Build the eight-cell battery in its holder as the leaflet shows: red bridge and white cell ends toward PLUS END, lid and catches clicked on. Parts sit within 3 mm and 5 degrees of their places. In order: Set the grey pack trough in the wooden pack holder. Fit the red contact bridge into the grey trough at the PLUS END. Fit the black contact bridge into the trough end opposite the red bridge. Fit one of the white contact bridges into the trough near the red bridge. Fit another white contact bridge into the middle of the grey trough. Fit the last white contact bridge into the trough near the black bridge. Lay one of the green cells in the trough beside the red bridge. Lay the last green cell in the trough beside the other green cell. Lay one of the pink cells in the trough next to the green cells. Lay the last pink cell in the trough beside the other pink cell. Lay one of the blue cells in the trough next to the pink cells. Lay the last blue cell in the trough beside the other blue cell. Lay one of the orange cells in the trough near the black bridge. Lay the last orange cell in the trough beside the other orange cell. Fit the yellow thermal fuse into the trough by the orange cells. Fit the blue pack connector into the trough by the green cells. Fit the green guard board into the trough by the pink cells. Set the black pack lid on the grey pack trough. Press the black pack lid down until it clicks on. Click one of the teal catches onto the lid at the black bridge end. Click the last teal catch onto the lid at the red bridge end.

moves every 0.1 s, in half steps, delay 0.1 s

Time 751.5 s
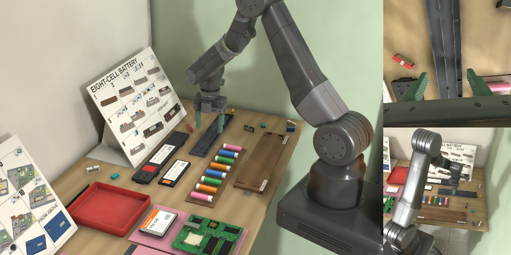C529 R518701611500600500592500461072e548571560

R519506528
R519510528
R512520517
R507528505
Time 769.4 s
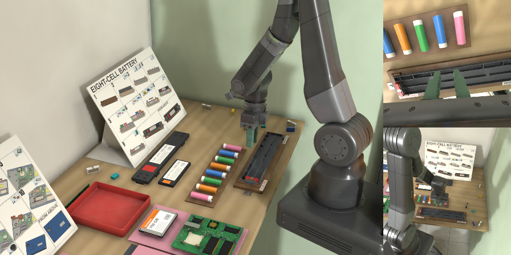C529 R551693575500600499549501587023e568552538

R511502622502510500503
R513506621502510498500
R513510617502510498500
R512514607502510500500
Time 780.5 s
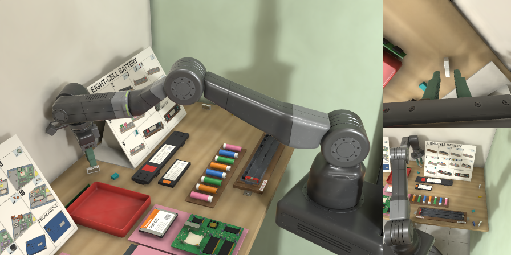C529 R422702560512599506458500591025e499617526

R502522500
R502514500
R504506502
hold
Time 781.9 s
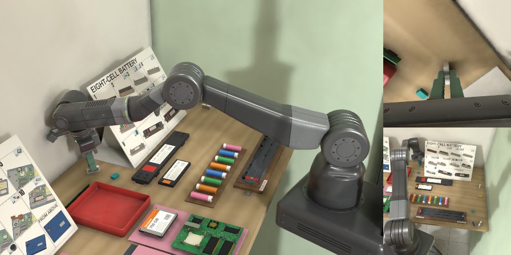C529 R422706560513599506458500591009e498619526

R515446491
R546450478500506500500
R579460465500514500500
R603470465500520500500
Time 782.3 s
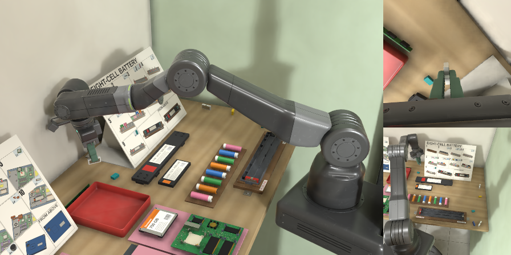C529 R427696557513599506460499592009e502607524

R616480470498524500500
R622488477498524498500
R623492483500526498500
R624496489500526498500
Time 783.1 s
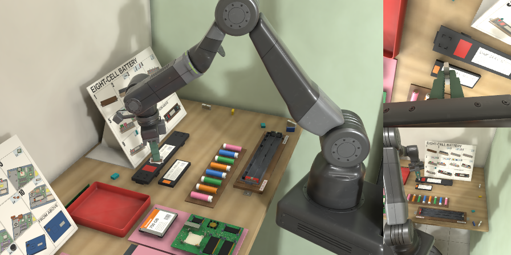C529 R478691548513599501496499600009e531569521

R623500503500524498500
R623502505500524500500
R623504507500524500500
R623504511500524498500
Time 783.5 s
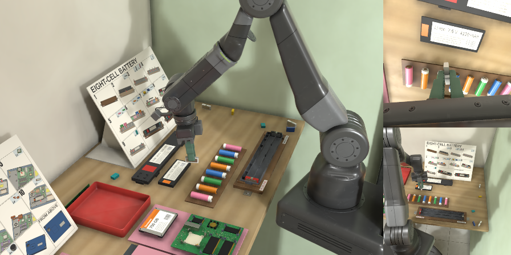C529 R505692549513599498515500599009e545559522

R623506511500522498500
R622508513500520500500
R620510513500518500500
R612514514500516500500
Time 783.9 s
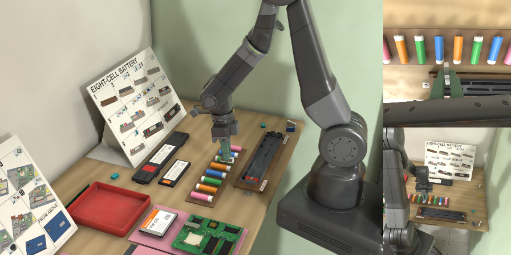C529 R532693552513599495531500595009e557553525

R598518513502514498500
R567520510
R537522507
R514514503
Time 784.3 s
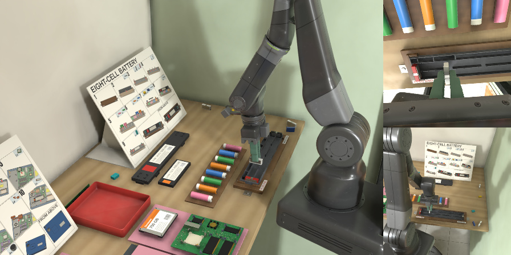C529 R553697554512599494541500591009e562552530

R504504500500500500500
hold
hold
hold
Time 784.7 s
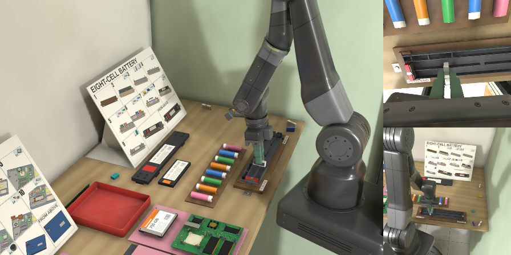C529 R555699555513599494540500591009e560553532

hold
R498500500
R498502500
hold
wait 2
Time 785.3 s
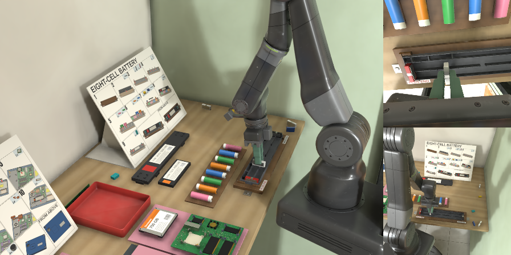C529 R555700555513599494540500591009e560554532

hold
R502504500
R502508500
R502510498
R500510498
R500508500
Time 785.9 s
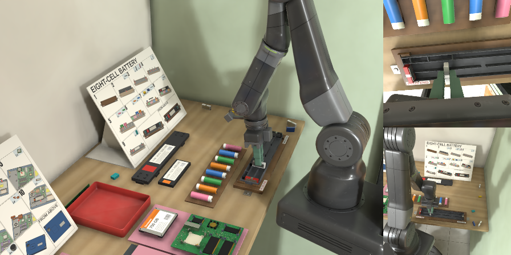C529 R555701555513599494540500591009e558555533

R500508500
R502508500
R502506500
hold
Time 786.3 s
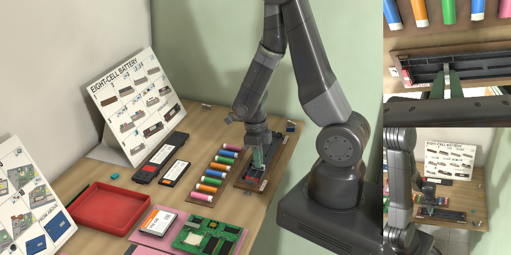C529 R555703555513599494540500591009e555556535

hold
hold
R500500498500500500515
R500500500500500500508
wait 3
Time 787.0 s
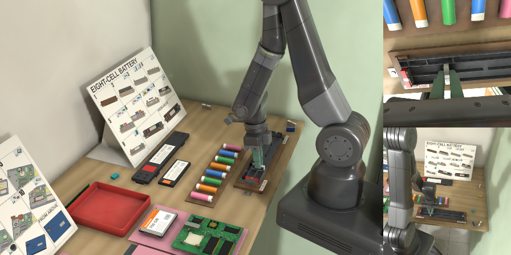C529 R555704555513599494540500591014e555556535

hold
R502492500
R502476500
R511466515500502502500
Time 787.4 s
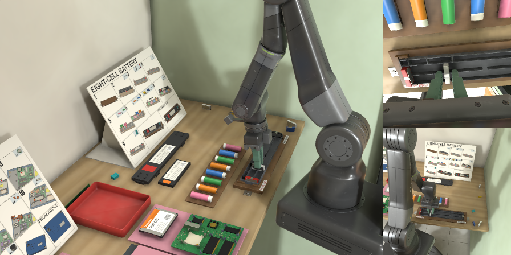C529 R555702555513599494540500591017e556556535

R526466542502504504500
R540472569505508508505
R550478588507514513500
R555484599507518515504
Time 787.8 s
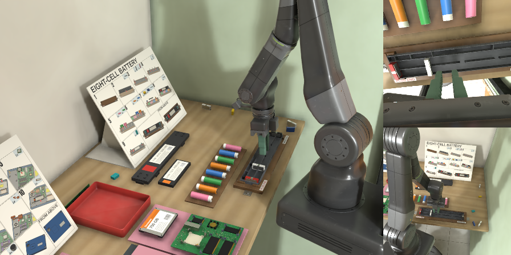C529 R561695566508600496545500589017e567552535

R555488603509520515500
R555492601514520517500
R555496601516520517500
R555498601513522515503
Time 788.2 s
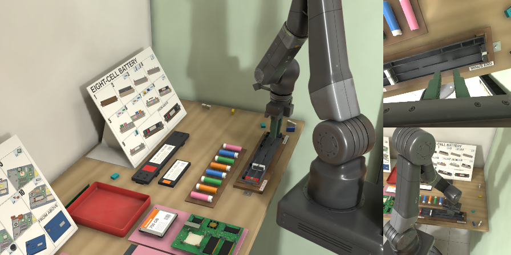C529 R573693589494600503558501582022e579551545

R555502601513522515500
R555504601515520515504
R557506603515520515500
R555508599515520513500
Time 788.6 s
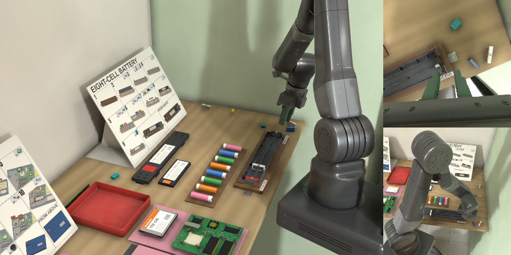C529 R585694612483597515570501571026e588555556

R550512592515518511500
R541518573511512507500
R528522546506508503500
R514516523
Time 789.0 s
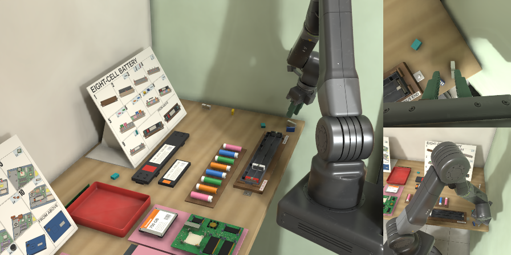C529 R596697630479594525578501563026e596561568

hold
hold
hold
R500500498
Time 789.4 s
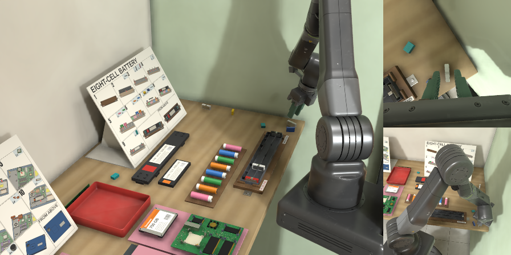C529 R597699632479594526578500562026e597563571

hold
R500508498
R500518496502500500500
R500526496
R500528498
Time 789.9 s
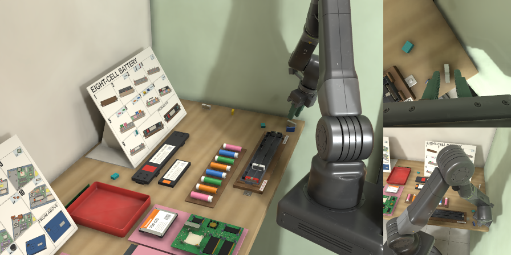C529 R597701632479594527578500562026e597564573

R500524498
R500516498
R500506498
hold
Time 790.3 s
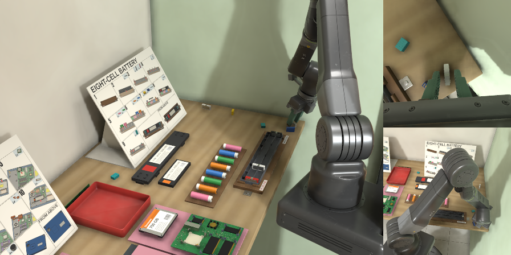C529 R597707632479594527578500562026e597567577

hold
R500500498500500500474
hold
hold
hold
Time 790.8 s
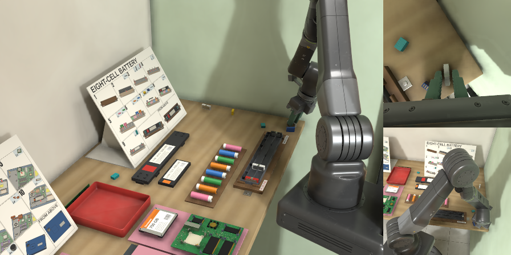C529 R597707632479594527578500562010e597567577

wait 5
R498498498
hold
R500498496
hold
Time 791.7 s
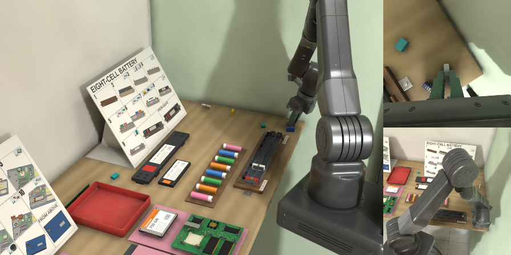C529 R597707632479594527578500562009e597567577

hold
hold
R500484498
R500468498
R497458492
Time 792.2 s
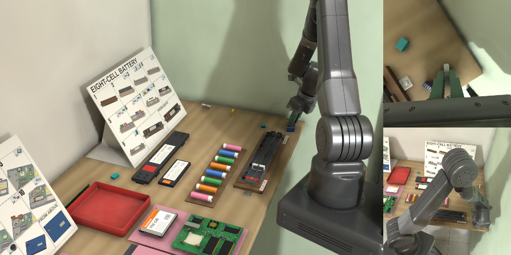C529 R597706632479594527578500562009e597566576

R490456483
R474462456500494500500
R457470428500486500500
R445478405500478500500
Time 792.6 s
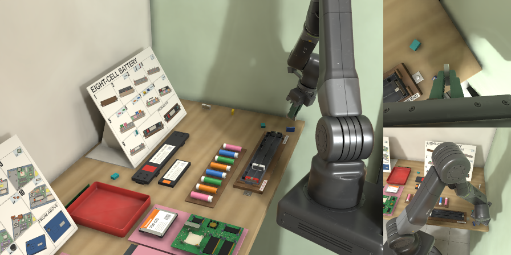C529 R594697627478594527577500563009e596560567

R438486393500474500500
R438492391500472500500
R438496391498470502500
R436500389498470502500
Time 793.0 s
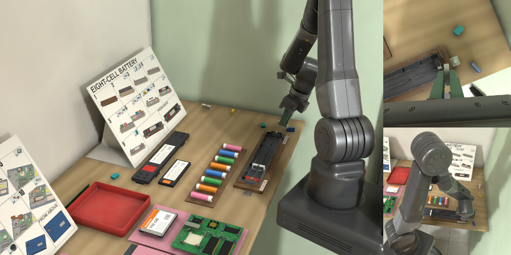C529 R581694605474594523564499577009e590553553

R436504391498472500500
R441510397498474500500
R450516410500478502500
R464520437500486502500
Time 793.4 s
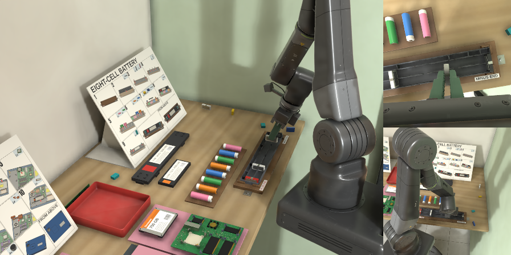C529 R568695581470594516547500588009e584550544

R479522466498492500500
R491514487
hold
hold
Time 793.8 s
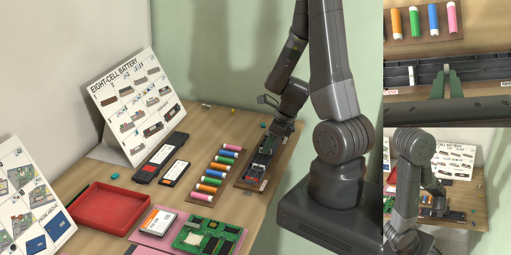C529 R562699572469594514540500592009e580551545

R500500500
hold
R500502500
R500506500
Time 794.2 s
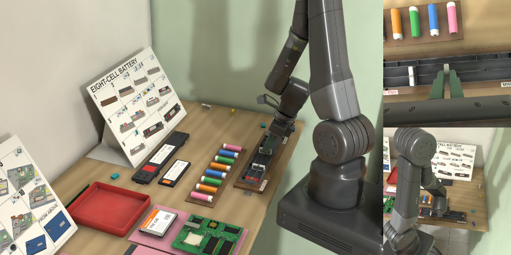C529 R562699572469594513540500592009e580551545

R500510500500502502500
R500510500
R502508498
R502510498
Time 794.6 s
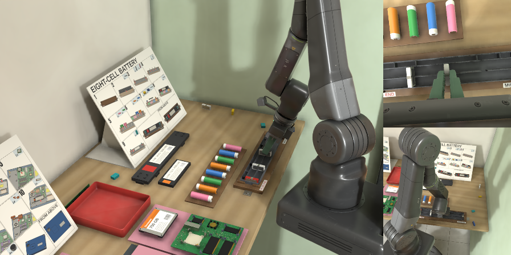C529 R562701572468594514541500591009e579553549

R500510498
R500510500
R500506498
R500502498
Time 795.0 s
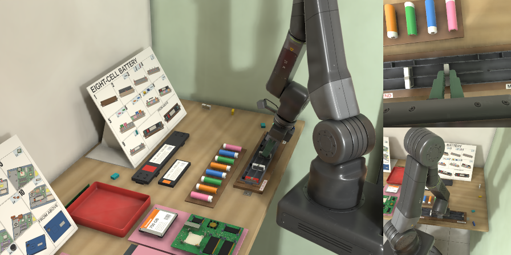C529 R562703572468594514541500591009e579554552

hold
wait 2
R500500498502500500514
R500500498502500500508
hold
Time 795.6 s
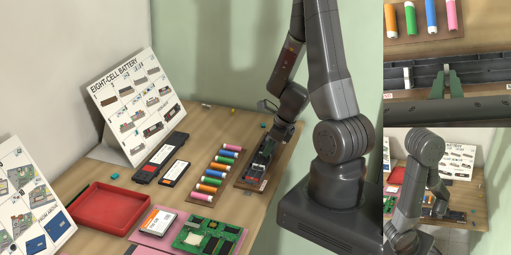C529 R562704572468594514541500591009e579555553

hold
R500492500
R500480500
R493470511500502498500
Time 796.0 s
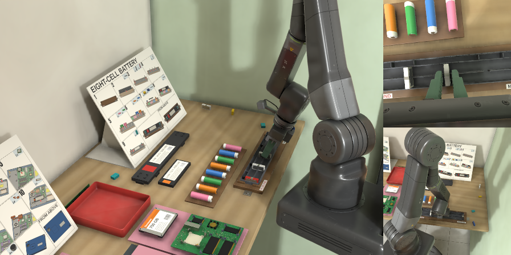C529 R562703572468594515541500591017e579554552

R483466534500506498500
R473470559498516498504
R467478579498530498500
R460484590498540496509
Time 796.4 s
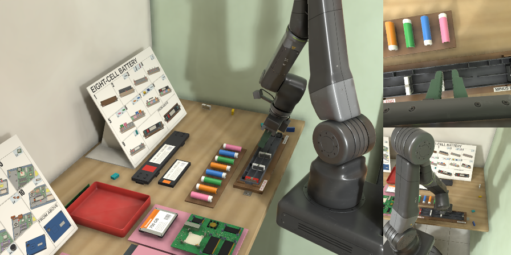C529 R559696579470594515546500589017e578551544

R458488592497546494500
R458490592498550496516
R458492592498552496500
R460494592496552496506
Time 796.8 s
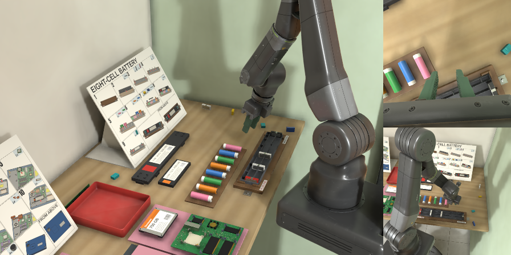C529 R550693600479596521573500569033e572554547

R462496590496554496500
R464498590496554498507
R462500588496554498500
R462500588496554498506
